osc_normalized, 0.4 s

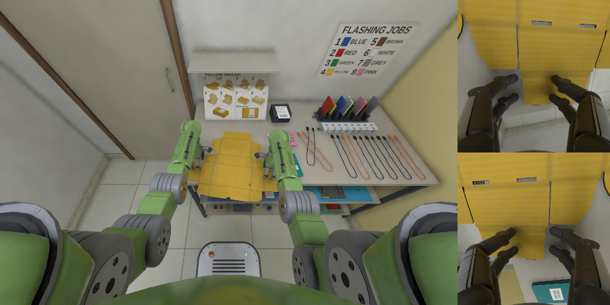R 509 -216 18, -11 1 -99, 98 -14 -11, 54, tips 18 -36 146, 18 34 146, -18 34 146, -18 -36 147. L 565 176 18, -11 2 -99, -98 14 11, 53, tips 18 36 147, 18 -33 146, -18 -34 146, -18 36 147. Base. Head 0 56. Camera 98 0 812, 56 0 -83, 0 -100 0

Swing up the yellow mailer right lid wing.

[0.020, 0.053, 0.010, -0.003, -0.005, 0.085, 0.00, 0.000, 0.000, 0.000, 0.000, 0.012, -0.002, 0.000, 0.011, -0.002, 0.000, 0.000, 0.000, -0.114, 0.049, 0.013, 0.000, -0.007, 0.095, 0.01, 0.000, 0.000, 0.000, 0.000, -0.007, 0.000, 0.000, -0.012, -0.003, 0.000, 0.000, 0.000, 0.000, 0.000, 0.000, 0.000, 0.000]
